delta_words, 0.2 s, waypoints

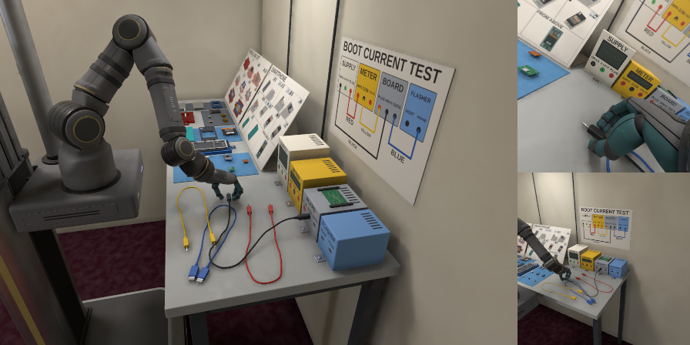R -82 526 791, 5 97 24, 99 -7 9, 22, tips 13 22 104, 18 56 105, 4 57 105. Base. Camera 541, 1 49 87, 100 -2 0

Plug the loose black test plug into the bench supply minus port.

R down 3t500499501
